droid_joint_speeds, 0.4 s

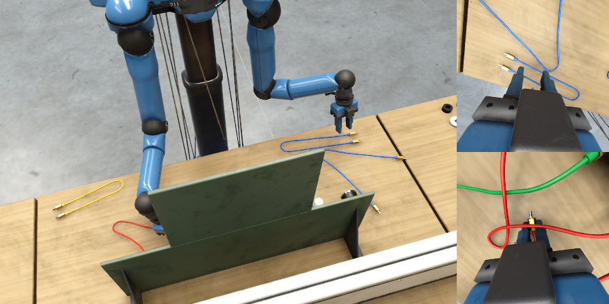R joints 14 8 85 20 -88 -75, 511 -247 17, 17 31 -93, 88 -48 0, 15. L joints 59 -4 122 12 -107 -44, 297 490 133, 26 4 -96, 18 -98 0, 37. Torso joints 833. Base. Camera 1206 -140 1473, -57 10 -82, 24 97 -6

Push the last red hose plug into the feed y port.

[0.17, -0.05, 0.26, 0.02, -0.24, -0.06, 1.00, 0.00, 0.00, 0.01, 0.00, 0.00, 0.00, 0.60, 0.000, 0.000, 0.000, 0.000]
